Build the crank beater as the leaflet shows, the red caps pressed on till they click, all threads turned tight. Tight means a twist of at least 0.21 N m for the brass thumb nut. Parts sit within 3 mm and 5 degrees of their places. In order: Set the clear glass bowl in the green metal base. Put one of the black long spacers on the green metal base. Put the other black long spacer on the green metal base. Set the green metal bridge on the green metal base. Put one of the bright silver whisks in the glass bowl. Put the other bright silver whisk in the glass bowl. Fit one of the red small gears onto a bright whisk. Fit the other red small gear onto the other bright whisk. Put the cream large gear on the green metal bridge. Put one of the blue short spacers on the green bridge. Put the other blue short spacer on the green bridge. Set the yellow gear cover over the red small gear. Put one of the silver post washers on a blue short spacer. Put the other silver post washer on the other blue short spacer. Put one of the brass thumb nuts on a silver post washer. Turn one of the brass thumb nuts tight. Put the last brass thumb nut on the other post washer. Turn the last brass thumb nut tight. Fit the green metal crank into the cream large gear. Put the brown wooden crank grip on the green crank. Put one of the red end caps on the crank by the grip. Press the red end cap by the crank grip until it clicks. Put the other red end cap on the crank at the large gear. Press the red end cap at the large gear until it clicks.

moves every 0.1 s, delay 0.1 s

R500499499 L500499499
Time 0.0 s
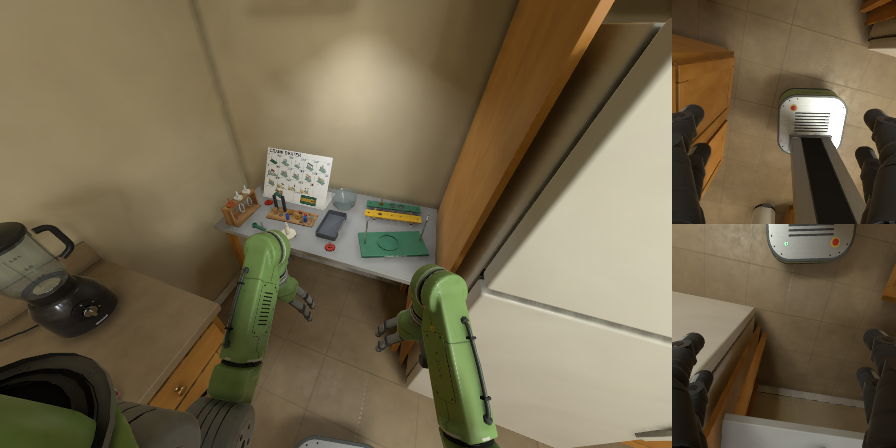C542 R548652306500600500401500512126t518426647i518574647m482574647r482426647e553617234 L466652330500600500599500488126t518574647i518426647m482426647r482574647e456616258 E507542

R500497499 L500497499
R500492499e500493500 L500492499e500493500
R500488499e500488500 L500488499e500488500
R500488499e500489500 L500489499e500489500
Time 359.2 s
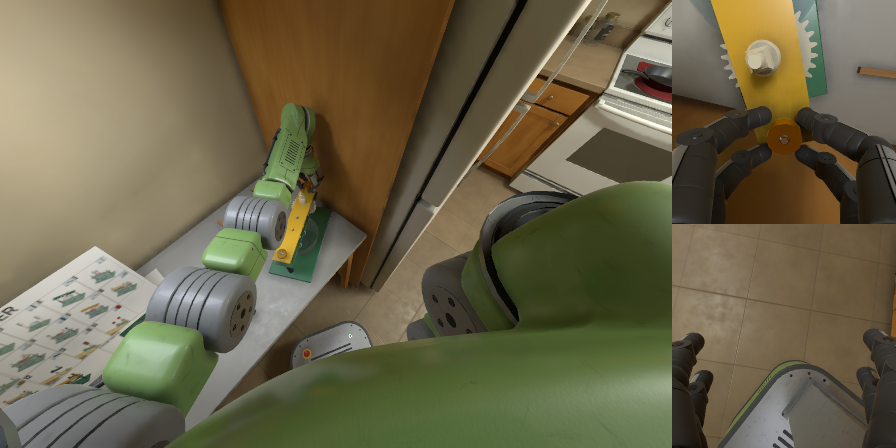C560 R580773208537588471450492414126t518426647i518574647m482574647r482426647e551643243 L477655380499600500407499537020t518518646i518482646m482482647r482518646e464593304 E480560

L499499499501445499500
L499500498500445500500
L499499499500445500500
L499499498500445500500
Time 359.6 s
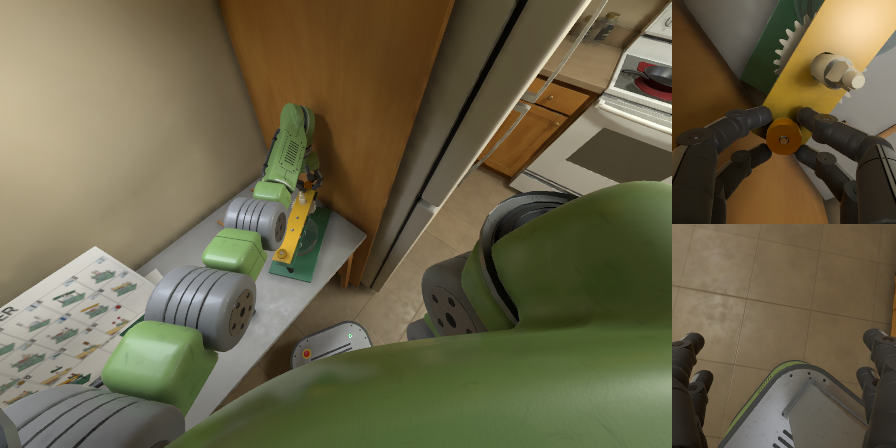C560 R580773208537588471450492414126t518426647i518574647m482574647r482426647e551643243 L477655381500600500408500462020t518518646i518482646m482482647r482518646e464594304 E480560

L500499498500445500500
L500499499500445500500t500497500i500503500m500504500r500497500
L499499499500445500500t500495500i500505500m500505500r500495500
L499499499501450500500m500505500
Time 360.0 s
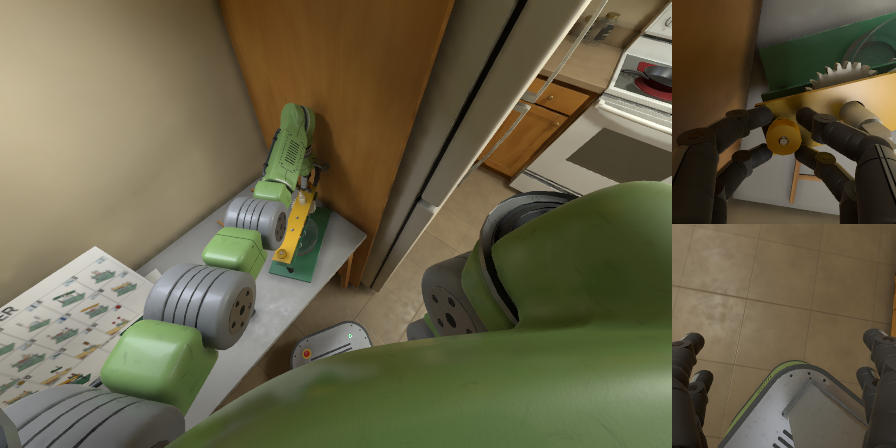C560 R580773208537588471450492414126t518426647i518574647m482574647r482426647e551643243 L477655381500600500461500408017t518516646i518483646m482484647r482517646e464594304 E480560

L499499498501468500500t500495500i500505500m500506500r500495500
Lt500496500i500505500m500506500r500495500
L499499499500498500500t500495500i500505500m500501500r500495500
Lt500501500i500505500r500495500
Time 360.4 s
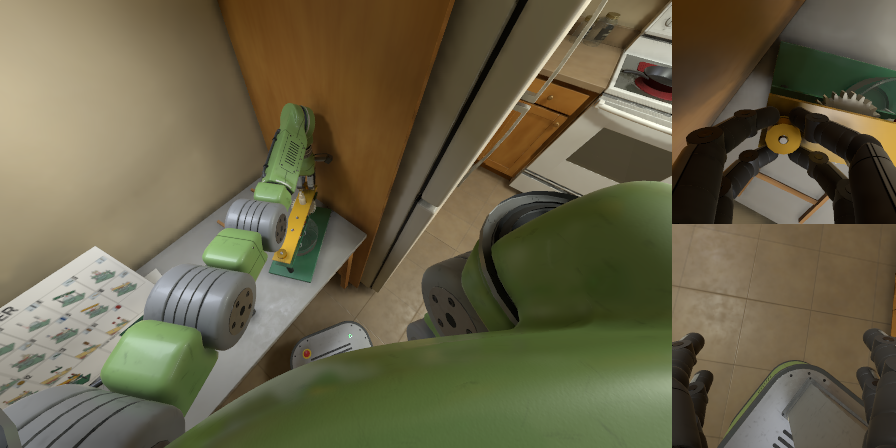C560 R580773208537588471450492414126t518426647i518574647m482574647r482426647e551643242 L477655381500600500498500400006t518511647i518489647m482488648r482511647e464595304 E480560

Lt500499499i500501499m500504498r500499499
Lt500495497i500506497m500510496r500495497
Lt500491497i500510495m500514495r500490495
Lt500493497i500509496m500511496r500491496
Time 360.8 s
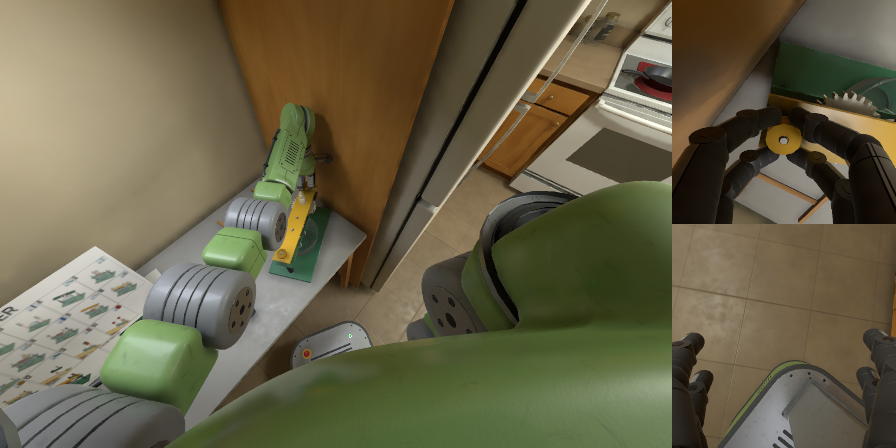C560 R580773208537588471450492414126t518426647i518574647m482574647r482426647e551643242 L477655381500600500498500400004t519510646i518490646m482490647r482509646e464594304 E480560

L499499498t500494498m500510496
hold
hold
L499499498500522500500
L499499498500543500500
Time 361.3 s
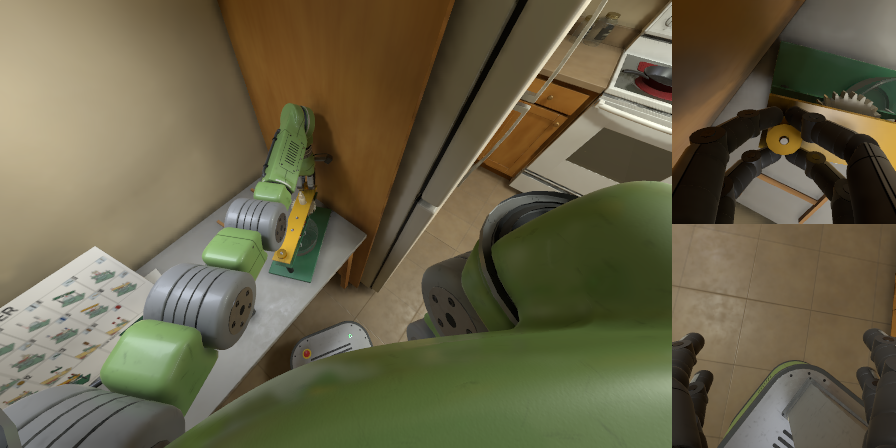C560 R580773207537588471450492414126t518426647i518574647m482574647r482426647e551643242 L477655381500600500498500400001t519508646i518491646m482491646r482509646e464594304 E480560

L499499498500554500500
L499499498500555500500t499495497i500509496m500511495r500491496
L499499498500556500500i500510496m500512495r500489496
L499499498500555500500t499494497i500511495m500512495r500489495
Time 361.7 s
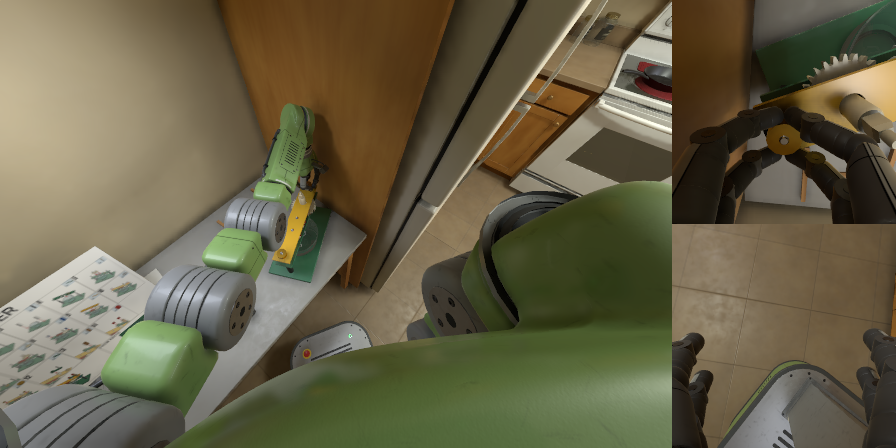C560 R580773207537588471450492414126t518426647i518574647m482574647r482426647e551643242 L477655381500600500436500423000t519507645i518492646m482492646r482508645e464594304 E480560

L499498498500555500500i500511495
L499498498500555500500
L499499498500555500500
L499499498500555500500
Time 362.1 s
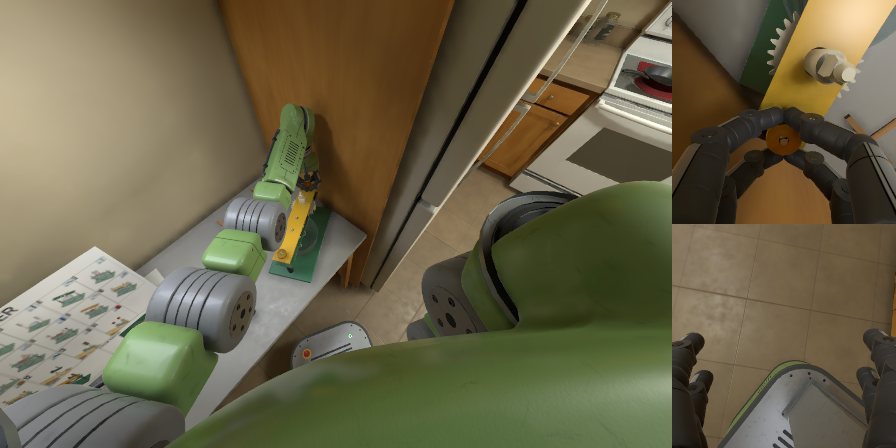C560 R580773207537588470450492414126t518426647i518574647m482574647r482426647e551643242 L477656380500600500400500490000t519506645i518492645m482494646r482507645e464594304 E480560

L499498498500556500500
L499498498500555500500
L499498499500555500500
L499498498500555500500
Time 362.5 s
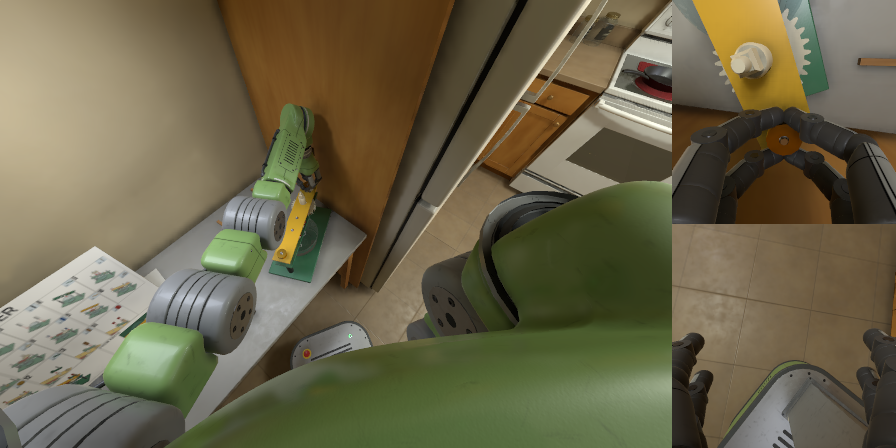C560 R580773207537588470450492414126t518426647i518574647m482574647r482426647e551643242 L477656380500600500422500563000t519506645i518493645m482494646r482507645e464592304 E480560

L499498498500555500500
L499499499500555500500
L499499499501556500500
L499498498501555500500m500510495
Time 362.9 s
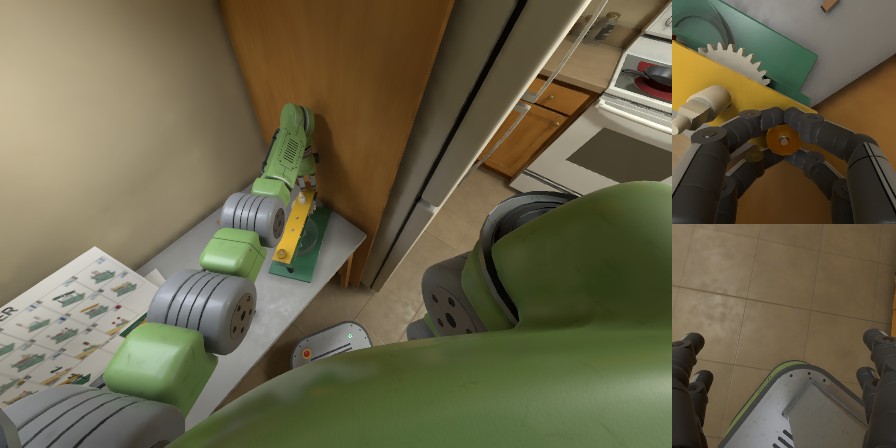C560 R580773207537588471450492414126t518426647i518574647m482574647r482426647e551643242 L477656380500600499488501599000t519506645i518493645m482494645r482507645e464590304 E480560

L499498499500555500500t500499499i500505497m500505497r500494497
L499498499500548500500t500506501i500496500m500495500r500503500
L499498499500512500500t499511502i500490501m500489501r500510501
L499498498501473500500t499511502i500489501m500489501r500511501
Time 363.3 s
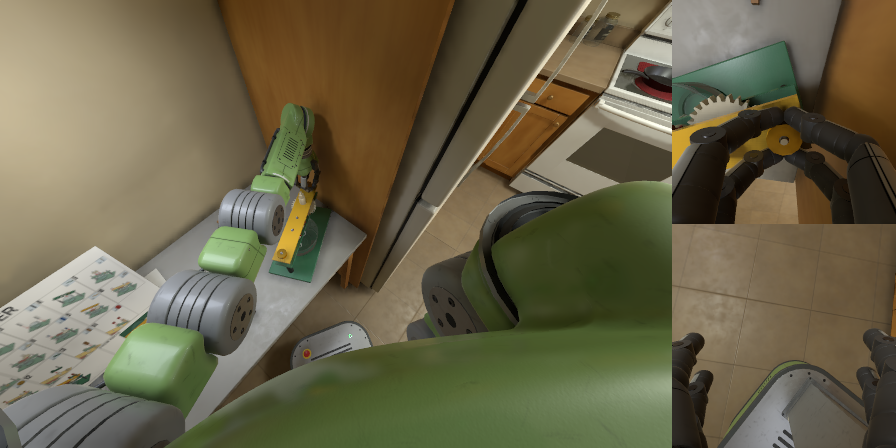C560 R580773208537588471450492414126t518426647i518574647m482574647r482426647e551643242 L477656381500600500559500581000t519508645i518492645m482493645r482508645e464588305 E480560

L499499498501450500500t499508501i500491501m500489501r500509501
L499501498500445500500t500503501i500497501m500495501r500503501
L500500499500445500500t501500500m500499500
L500499499500445500500t500499500m500501500
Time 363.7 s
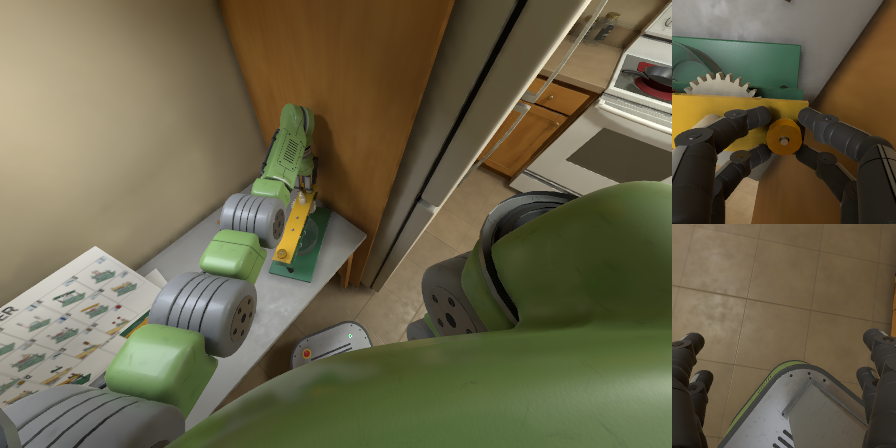C560 R580773208537588471450492414126t518426647i518574647m482574647r482426647e551643243 L477656381500600500510500600022t518519647i518481646m482481647r482519646e464591304 E480560

L500499498500445500500
L499499498500445500500
L499499498500445500500
L499499498500445500500
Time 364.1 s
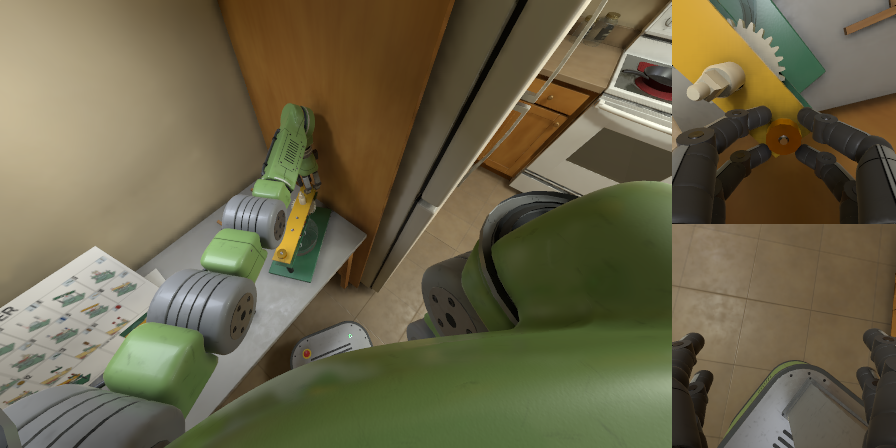C560 R580773208537588471450492414126t518426647i518574647m482574647r482426647e551643242 L477656381500600500437500578020t518518647i518482647m482481647r482518647e464592304 E480560

L499499499500445500500
L500499499500445500500
L500499499500445500500
L500499499501445500500
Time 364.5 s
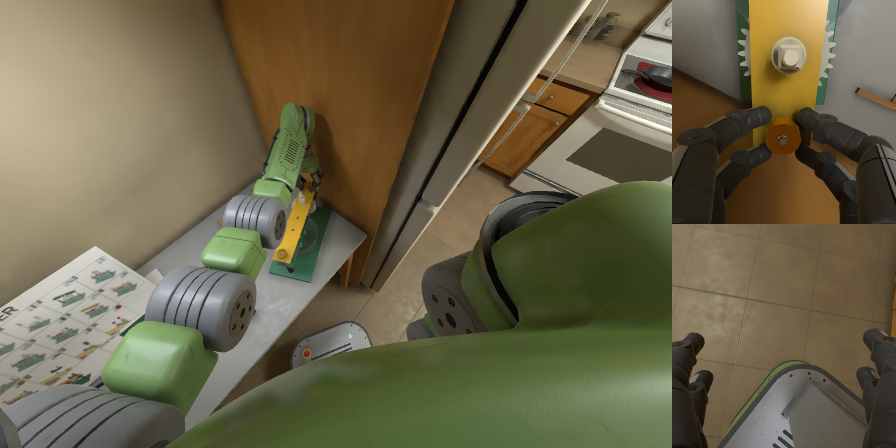C560 R580773208537588471450492414126t518426647i518574647m482574647r482426647e551643243 L477656381500600500401500511020t518518647i518482647m482482647r482518647e464592305 E480560

L499499498501445500500
L499500498500445500500
L499499498500444499500
L499499499500444500500t500497500i500503500m500503500r500496500
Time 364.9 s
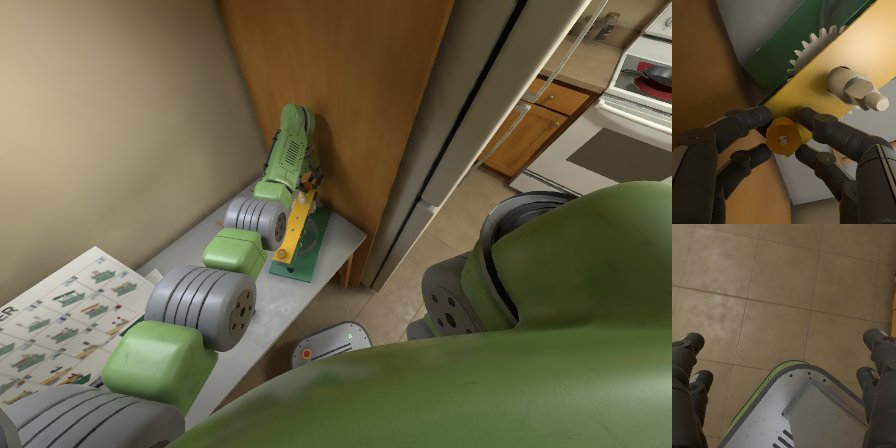C560 R580773208537588471450492414126t518426647i518574647m482574647r482426647e551643243 L477656381499600500421499439020t518518647i518482647m482482647r482518647e464593304 E480560

L499500498500445500500t500494500i500506500m500505500r500494500
L500499499501449500500m500505500r500494500
L500499498501467500500t500494500i500506500m500505500r500494500
L500498498500486500500t500495500i500506500m500505500r500494500
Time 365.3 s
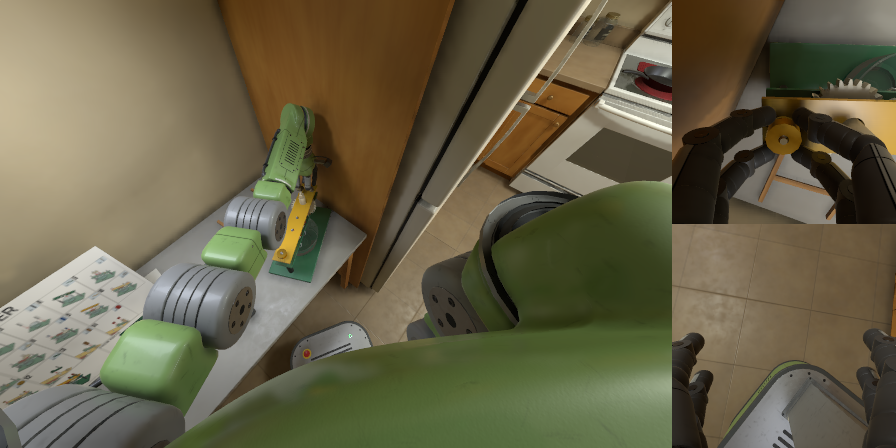C560 R580773208537588471450492414126t518426647i518574647m482574647r482426647e551643242 L477656381500600500485500401011t518513647i518486647m482485647r482514647e464594304 E480560

L499499499t500499500i500506500m500505500r500494500
Li500501499m500500499r500496499
Lt500495498i500506497m500505498r500494497
L499499498500504500500t500490496i500510495m500510496r500489495
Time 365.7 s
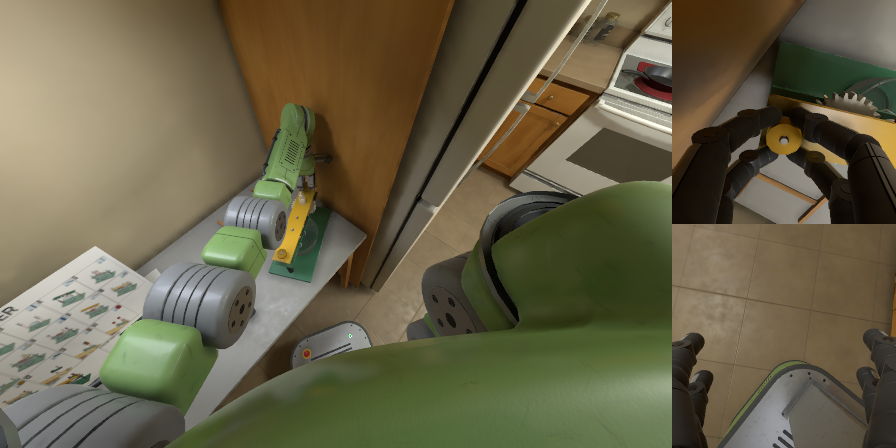C560 R580773208537588471450492414126t518426647i518574647m482574647r482426647e551643243 L477655381500600500498500400006t518512647i518490647m482488647r482510648e464593305 E480560

L499499499501522500500t500488495i500514494m500514494r500486493
L499499499501542500500
L499498499500552500500t500492496i500513494
L499498498500555500500
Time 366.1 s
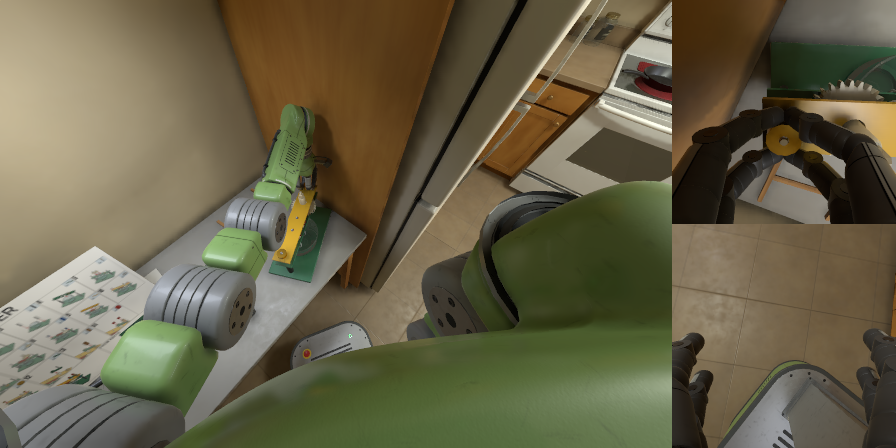C560 R580773208537588471450492414126t518426647i518574647m482574647r482426647e551643242 L477656381500600500469500405000t519506645i518493646m482493645r482507646e464594304 E480560

L499498499500555500500
L499498498500556500500
L499498498500555500500
L499498498500555500500
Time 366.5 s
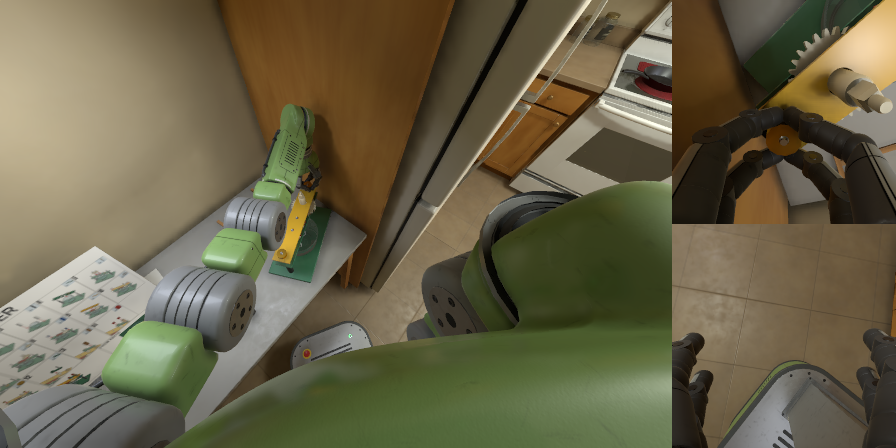C560 R580773207537588471450492414126t518426647i518574647m482574647r482426647e551643242 L477656380500600500412500453000t519506645i518493646m482493645r482507646e464594304 E480560

L499498498500555500500
L499498498500556500500
L499498498500555500500
L499498498500555500500
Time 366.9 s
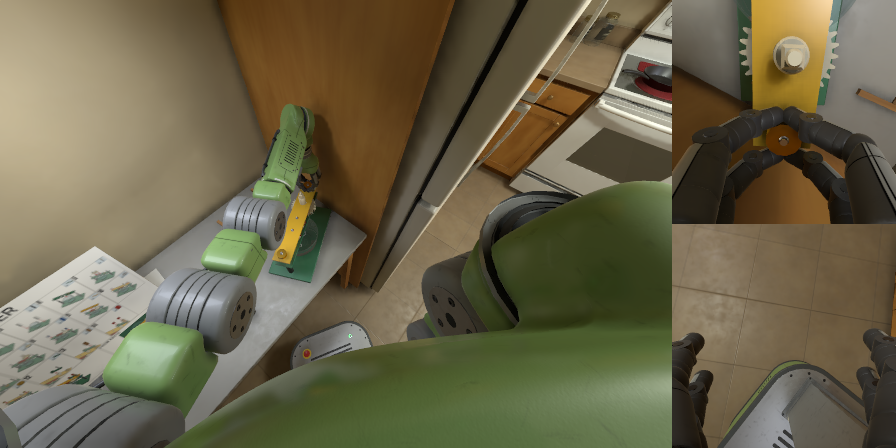C560 R580773207537588470450492414126t518426647i518574647m482574647r482426647e551643242 L477656380500600500404500529000t519506645i518493646m482493645r482507646e464593304 E480560

L499498498500555500500e500499501
L499498498500555500500
L499498498500555500500
L499498498500555500500
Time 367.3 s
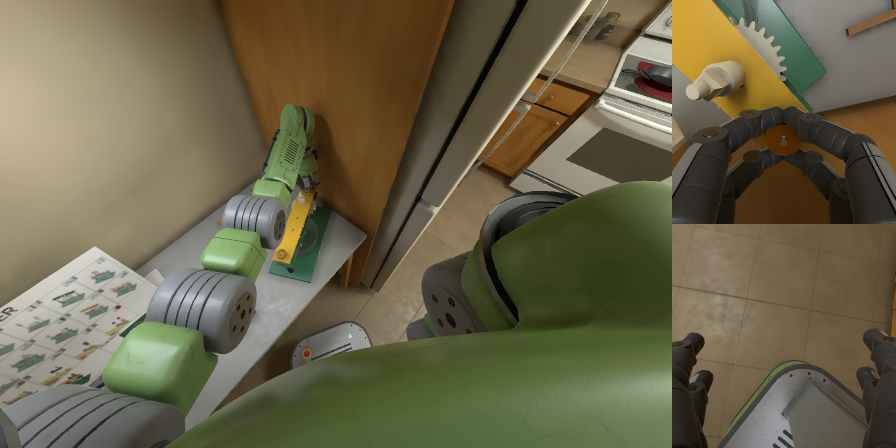C560 R580773207537588470450492414126t518426647i518574647m482574647r482426647e551643242 L477656380500600500452500588000t519506645i518493646m482493645r482507646e464592304 E480560

L499498498501556500500
L499498498501556500500i500511495
L499498498500555500500t499499499i500506497m500504498r500494497
L499498499500548500500t499506500i500497499m500495500r500504499
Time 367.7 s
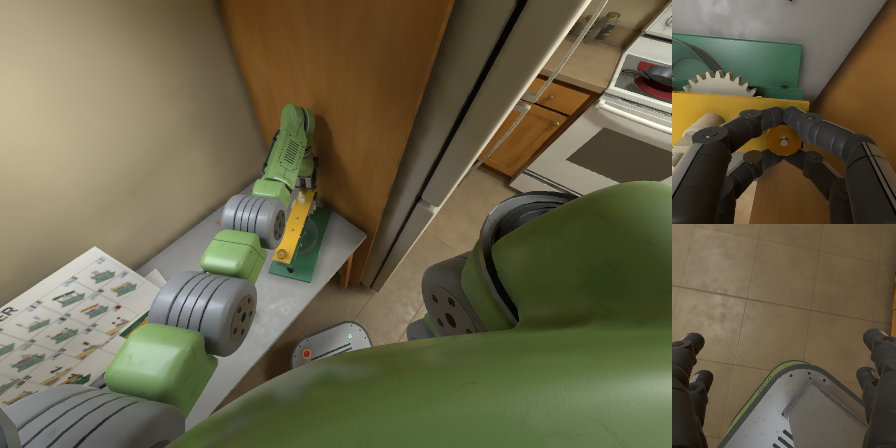C560 R580773207537588471450492414126t518426647i518574647m482574647r482426647e551643242 L477656380500600500527500596000t519506645i518493646m482493645r482507646e464591304 E480560

L499498499500512500500t499511502i500490501m500489502r500510501
L499498499500473500500t499511502i500489501m500489502r500511501
L499498498500450500500t500509501i500490501m500490502r500510501
L499500498500445500500t500503500i500496500m500496501r500504500
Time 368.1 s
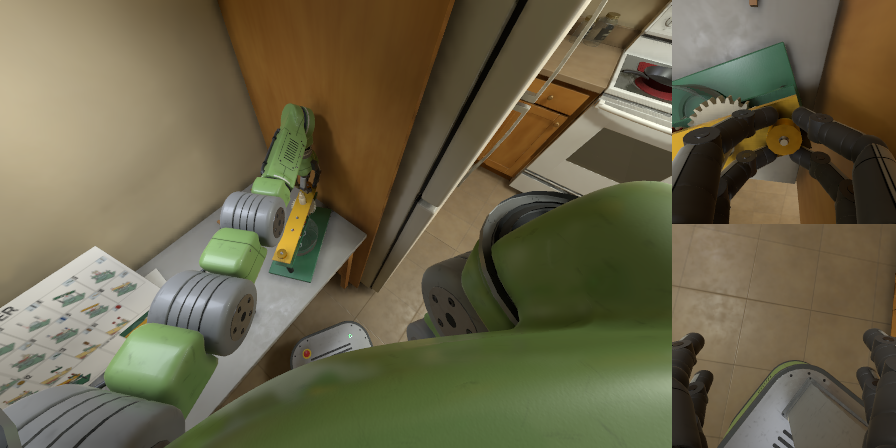C560 R580773208537588471450492414126t518426647i518574647m482574647r482426647e551643243 L477656381500600500547500588014t518516647i518485646m482485646r482515646e464590305 E480560

L500500498500445500500i500499500m500499500
L500500498500445500500t500499500i500501500m500501500r500499500
L500499499501445500500
L499499499501445500500
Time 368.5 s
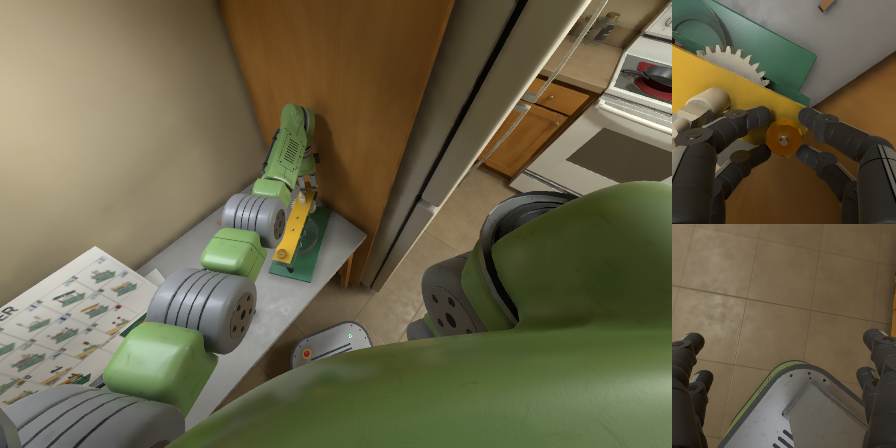C560 R580773208537588471450492414126t518426647i518574647m482574647r482426647e551643242 L477656381500600500472500596021t518519647i518481646m482481647r482519646e464592304 E480560

L499499498500444500500
L499499498500444500500
L499499498500445500500
L500499499500445499500
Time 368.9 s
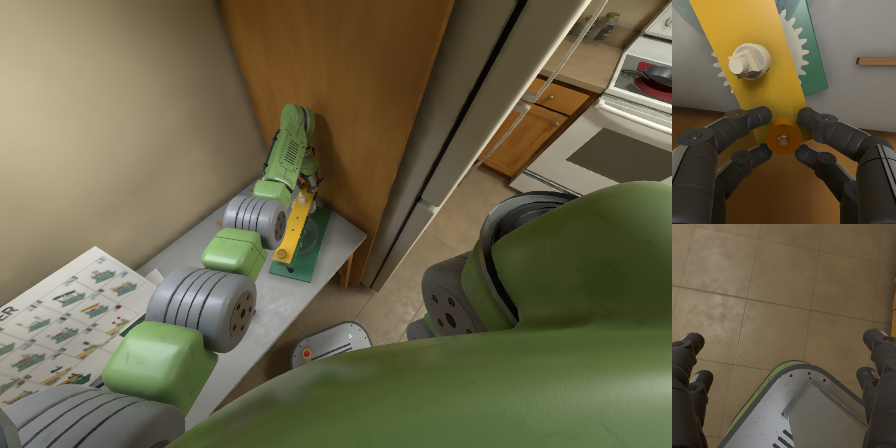C560 R580773208537588471450492414126t518426647i518574647m482574647r482426647e551643243 L477656381499600500412499548020t518518647i518482646m482482647r482518647e464593304 E480560

L500499499500445499500
L499499499500445500500
L499499498500445500500
L499499498500445500500
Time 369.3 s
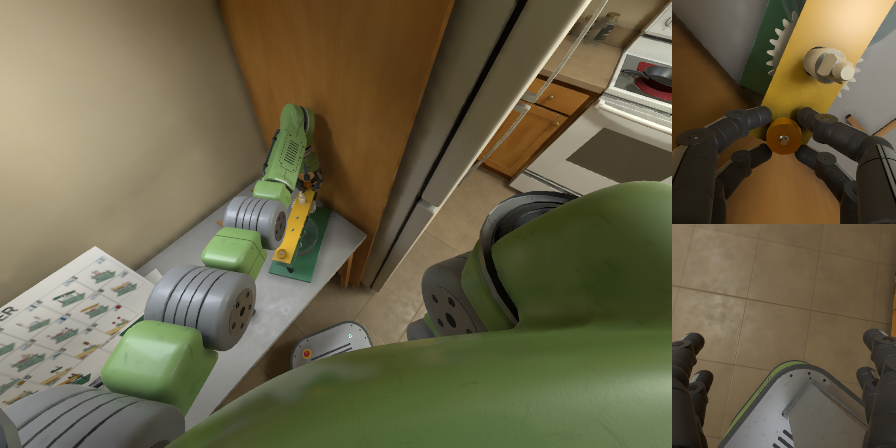C560 R580773208537588471450492414126t518426647i518574647m482574647r482426647e551643242 L477656381500600500404500473020t518518647i518482646m482482647r482518647e464593304 E480560

L499500498500445500500
L499499499500445500500t500497500i500502500m500503500r500497500
L500499499501445500500t500495500i500504500m500505500r500495500
L500498499501448500500t500495500i500505500m500505500r500495500
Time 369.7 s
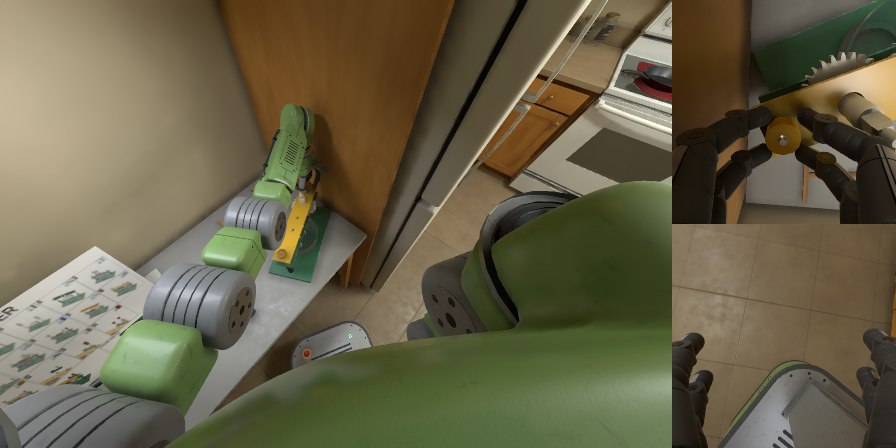C560 R580773208537588471450492414126t518426647i518574647m482574647r482426647e551643243 L477656381500600500450500413019t518517647i518482646m482483647r482518647e464594305 E480560

L500500498500466500500t500495500i500505500m500505500r500495500
Lt500495500i500505500m500505500r500495500
Lt500497500i500505500m500505500r500495500
Lt500501500i500505500m500501500r500495500
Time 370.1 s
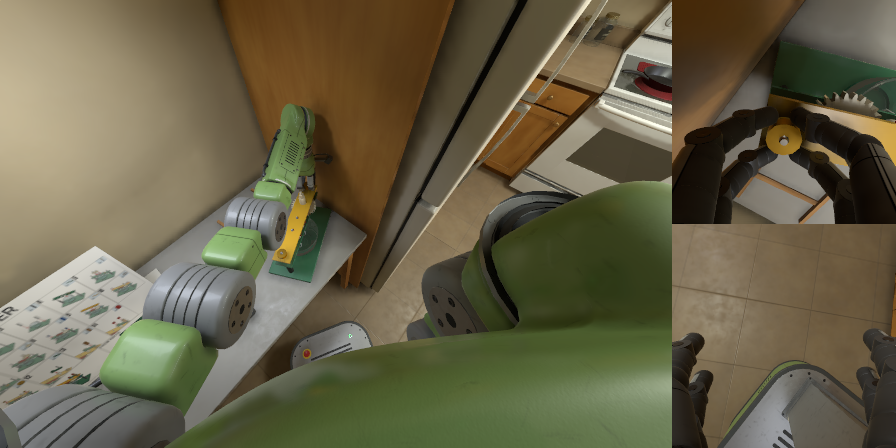C560 R580773208537588471450492414126t518426647i518574647m482574647r482426647e551643243 L477656381500600500498500400007t518512647i518488646m482488647r482512647e464594304 E480560

L499499498500504500500i500505500m500500499r500499500
L499499498500521500500t500495498i500504498m500507497r500495498
L499499498500541500500t500490496i500508495m500512495r500491495
L499499498500553500500t500489496i500514493m500516494r500486493
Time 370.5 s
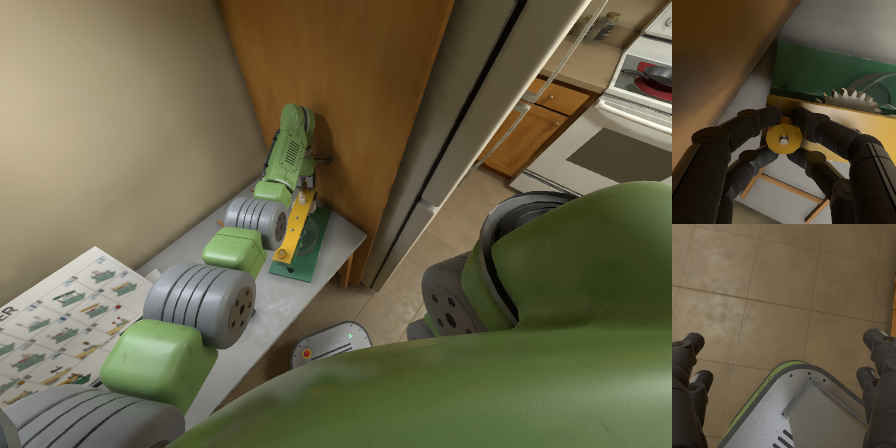C560 R580773208537588471450492414126t518426647i518574647m482574647r482426647e551643242 L477656381500600500487500401005t518512647i518490647m482489647r482510647e464594304 E480560

L499499499500555500500m500514494
L500499499500555500500
L499498498500555500500i500513494m500511495
L499498498500555500500i500513494r500490496
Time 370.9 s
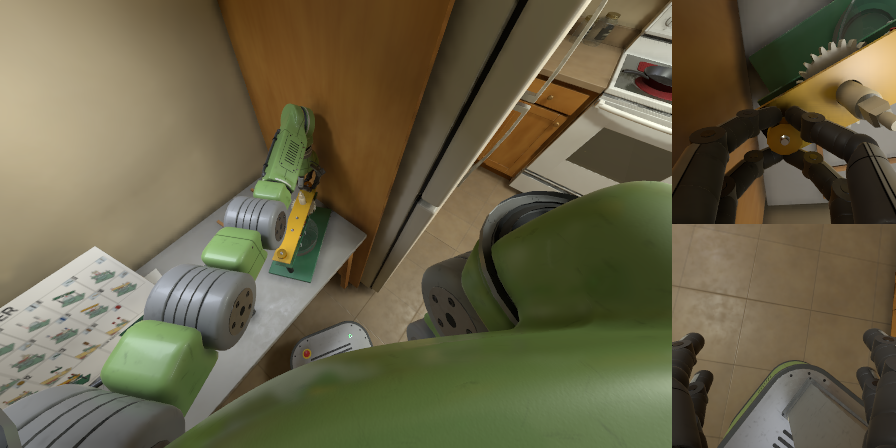C560 R580773207537588471450492414126t518426647i518574647m482574647r482426647e551643242 L477656381500600500422500437000t519507645i518492646m482494645r482506645e464593304 E480560

L499498498500555500500
L499498498500555500500i500511495
L499498498500555500500
L499498498500556500500
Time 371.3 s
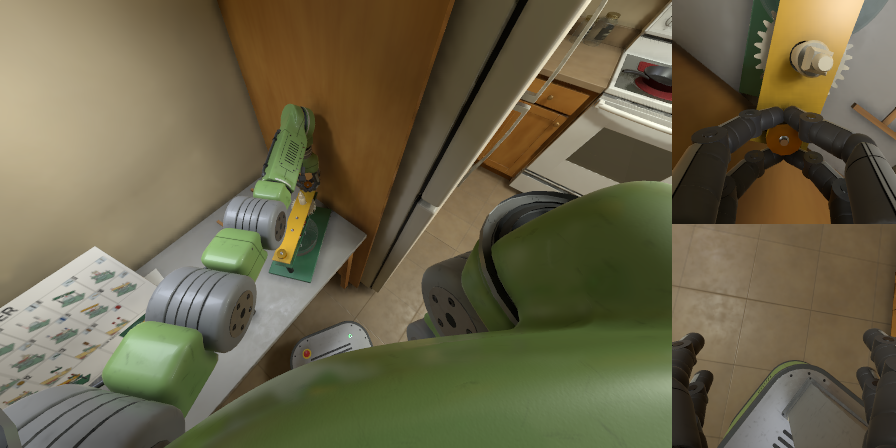C560 R580773207537588470450492414126t518426647i518574647m482574647r482426647e551643242 L477656380500600500400500509000t519506645i518493646m482494645r482506645e464593304 E480560

L499498498500556500500
L499498498500555500500
L499498498500555500500
L499498498500555500500e500500501
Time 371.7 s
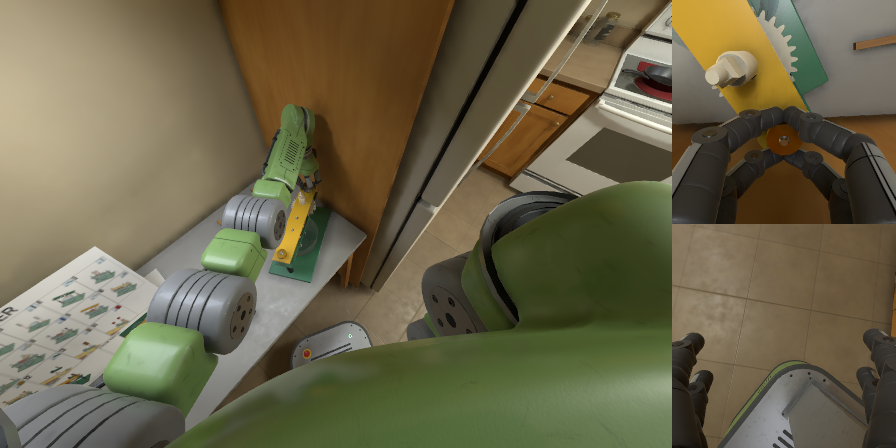C560 R580773207537588470450492414126t518426647i518574647m482574647r482426647e551643242 L477656380500600500436500577000t519506645i518493646m482494645r482506645e464592304 E480560

L499498498500555500500
L499498499500555500500
L499498499500555500500t499496498i501509496m501507497r501492497
L499498498500555500500t500499500i500503499m500503499r500497499
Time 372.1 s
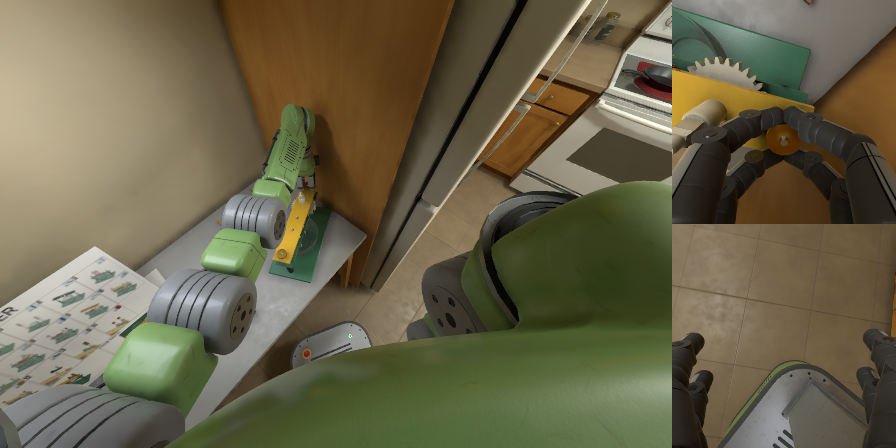C560 R580773207537588471450492414126t518426647i518574647m482574647r482426647e551643242 L477656380500600500508500600000t519506645i518493646m482494645r482506645e464591304 E480560

L499498499500548500500t500501500i500499500m500499500r500501500
L499499499500513500500t500501500i500499500m500499500r500501500
L499499499501473500500t500502500i500499500m500498500r500502500
L499499498501450500500t500503500i500498500m500498500r500503500
